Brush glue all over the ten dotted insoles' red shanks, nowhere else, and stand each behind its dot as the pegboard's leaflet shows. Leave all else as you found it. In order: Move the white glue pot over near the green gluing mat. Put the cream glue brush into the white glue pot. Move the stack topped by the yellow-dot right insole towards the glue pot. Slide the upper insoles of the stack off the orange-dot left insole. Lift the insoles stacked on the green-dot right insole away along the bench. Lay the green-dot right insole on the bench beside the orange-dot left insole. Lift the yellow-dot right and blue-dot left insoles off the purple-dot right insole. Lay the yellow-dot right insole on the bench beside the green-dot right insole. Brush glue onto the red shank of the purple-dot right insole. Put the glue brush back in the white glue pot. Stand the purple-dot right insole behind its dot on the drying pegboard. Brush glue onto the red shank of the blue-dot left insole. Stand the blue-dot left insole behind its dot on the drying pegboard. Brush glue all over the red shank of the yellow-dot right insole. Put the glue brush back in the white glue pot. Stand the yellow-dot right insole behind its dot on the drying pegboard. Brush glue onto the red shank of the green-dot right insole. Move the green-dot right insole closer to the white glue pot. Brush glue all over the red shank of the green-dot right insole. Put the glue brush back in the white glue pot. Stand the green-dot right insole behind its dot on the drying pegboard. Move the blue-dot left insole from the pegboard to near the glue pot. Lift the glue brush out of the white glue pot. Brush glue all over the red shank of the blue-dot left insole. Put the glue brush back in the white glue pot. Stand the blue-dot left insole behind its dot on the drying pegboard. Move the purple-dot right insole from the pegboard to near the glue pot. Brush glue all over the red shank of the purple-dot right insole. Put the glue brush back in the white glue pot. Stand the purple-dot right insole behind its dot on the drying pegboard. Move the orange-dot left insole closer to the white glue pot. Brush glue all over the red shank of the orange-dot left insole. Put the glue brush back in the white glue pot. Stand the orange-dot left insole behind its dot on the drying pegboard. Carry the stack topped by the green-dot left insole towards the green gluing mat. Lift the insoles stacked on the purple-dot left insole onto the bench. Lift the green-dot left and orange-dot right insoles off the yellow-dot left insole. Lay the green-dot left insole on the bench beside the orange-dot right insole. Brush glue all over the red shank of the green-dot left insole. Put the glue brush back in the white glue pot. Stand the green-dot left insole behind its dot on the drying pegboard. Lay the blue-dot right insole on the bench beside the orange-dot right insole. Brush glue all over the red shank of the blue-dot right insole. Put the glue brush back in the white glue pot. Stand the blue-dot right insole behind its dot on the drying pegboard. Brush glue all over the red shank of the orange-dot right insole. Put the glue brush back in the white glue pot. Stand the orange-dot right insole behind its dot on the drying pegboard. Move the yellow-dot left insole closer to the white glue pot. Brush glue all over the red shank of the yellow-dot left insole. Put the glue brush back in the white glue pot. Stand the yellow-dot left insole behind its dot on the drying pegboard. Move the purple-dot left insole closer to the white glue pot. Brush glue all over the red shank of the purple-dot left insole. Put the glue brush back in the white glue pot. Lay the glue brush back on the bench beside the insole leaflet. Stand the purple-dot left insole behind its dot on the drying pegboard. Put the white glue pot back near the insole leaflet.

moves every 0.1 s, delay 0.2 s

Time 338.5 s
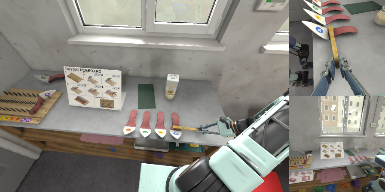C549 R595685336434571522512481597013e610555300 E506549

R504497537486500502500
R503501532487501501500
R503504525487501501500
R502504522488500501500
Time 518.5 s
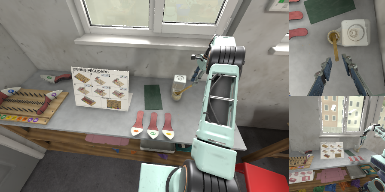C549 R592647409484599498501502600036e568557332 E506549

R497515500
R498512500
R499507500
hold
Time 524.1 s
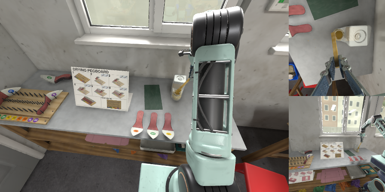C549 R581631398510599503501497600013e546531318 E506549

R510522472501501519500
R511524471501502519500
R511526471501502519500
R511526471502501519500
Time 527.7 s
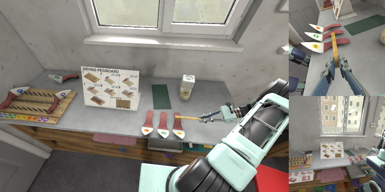C549 R600678351417555509511500599013e611574310 E506549

R501510506
R501512502
R501508502497501500500
R501502505493501500500
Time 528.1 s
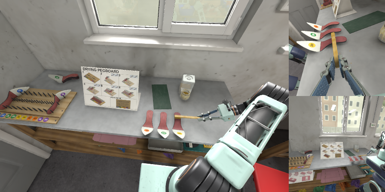C549 R601682355417556505509503600013e610580313 E506549

R501501513489500500500
R502503519488500500500
R502504520491500500500
R502504518495500500500
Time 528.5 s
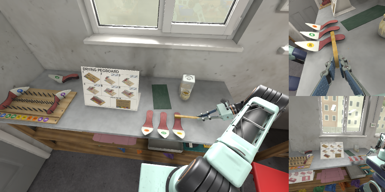C549 R601684357417556502509510599013e609586316 E506549

R502504517
R502504516
R502503515502501499500
R502502513504500499500
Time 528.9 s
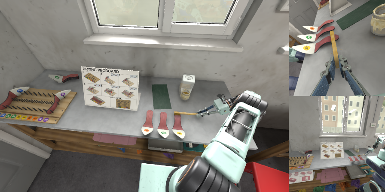C549 R602686365417556494508522597013e606600319 E506549

R501498502508500499500
R499493488511500499500
R498489474512501499500
R496491463512500498500
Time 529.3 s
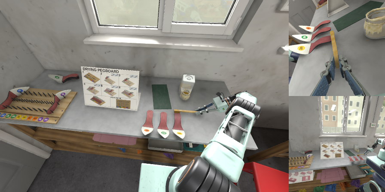C549 R602687370418557498508516598013e606602318 E506549

R495496459513499498500
R494501464514499498500
R496504472514499498500
R497504479512499498500
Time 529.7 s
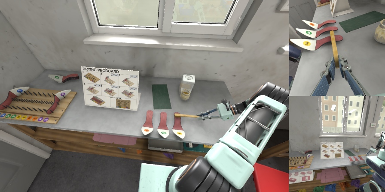C549 R601683356419558510510496599013e611578312 E506549

R498504483510499498500
R498505484509500499500
R498504483506500499500
R498503483502500498500
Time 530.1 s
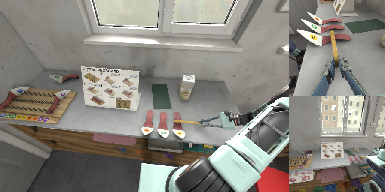C549 R599685346421557521509477597013e616571303 E506549

R499502486498500498500
R499502487493500500500
R500499496489500501500
R501495510489499502500
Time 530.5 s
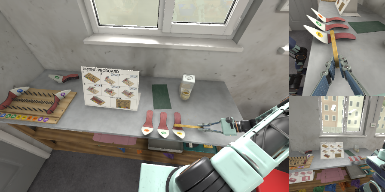C549 R599687339422558524509472596013e618569299 E506549

R502492523488499502500
R504492534487500502500
R505494537486500502500
R505499534486501502500
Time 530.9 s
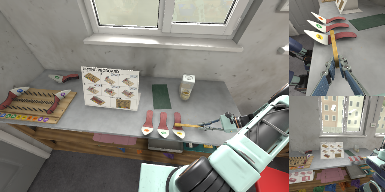C549 R599685342421560514509489599013e613570305 E506549

R504503529487501501500
R503504524487501501500
R502504520489501500500
R502505517494500500500
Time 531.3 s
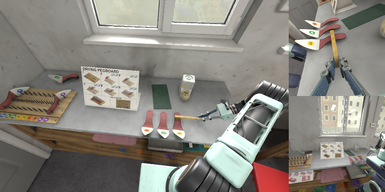C549 R601684356420560502508508599013e608582315 E506549

R502504516497500500500
R502504516
R502504516501501499500
R501504515503500499500
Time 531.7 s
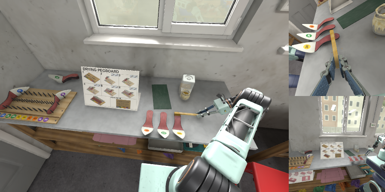C549 R602686365420559493508522597013e605595320 E506549

R501500507506500499500
R500493493510500499500
R498489477514501499500
R495490462514500498500
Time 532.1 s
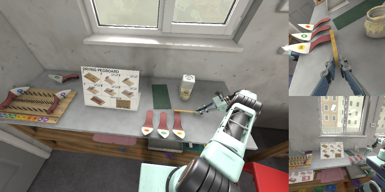C549 R602687370420560495508519598013e605600320 E506549

R494494457514499498500
R495500463514499498500
R497503475512499498500
R499503488
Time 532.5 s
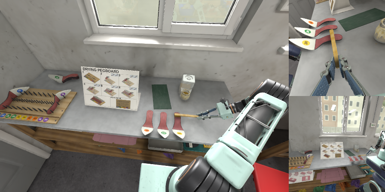C549 R601683357422562510510497599013e610575312 E506549

hold
hold
R500500500
R499501497502500500500
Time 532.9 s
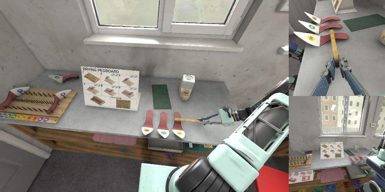C549 R600684350423562516509486599013e612570307 E506549

R498502490507500499500
R498504484510501499500e507492486
R498504482509501498500e507493486
R498504483507500498500
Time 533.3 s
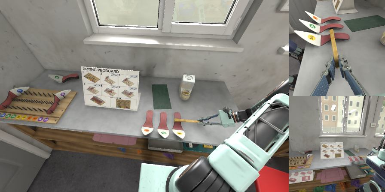C549 R600685348423561518508481598013e613569305 E506549

R498503484503500498500
R499502485498500499500
R500502487493500500500
R500500495490499501500
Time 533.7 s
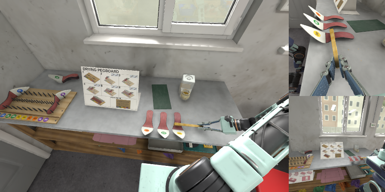C549 R599686341425561526509471595013e616566299 E506549

R500495508489499502500
R501491522488500502500
R504491533487500502500
R505495537486500502500
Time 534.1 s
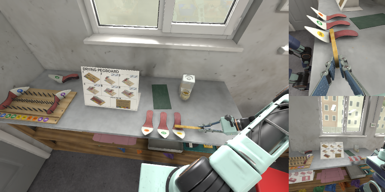C549 R599686339424563517509483598013e613566303 E506549

R504499535486500502500
R504503529487500501500
R504504523487501501500
R502504520489501500500
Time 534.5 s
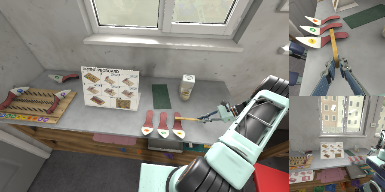C549 R600683354422563503508505600013e607575314 E506549

R501504518493500500500
R502504517497500500500
R503505516
R502504515501501499500
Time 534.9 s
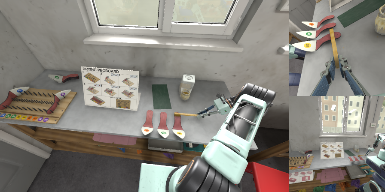C549 R602685363422563492508522597013e604588321 E506549

R501504515502500499500
R502500509506500499500
R500494494511500499500
R498489477514501498500
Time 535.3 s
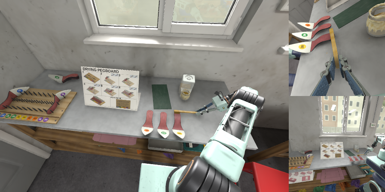C549 R602686370423563493508521597013e603597321 E506549

R495489461514500498500
R494494457514499498500
R495500463514499498500
R496504471513499499500
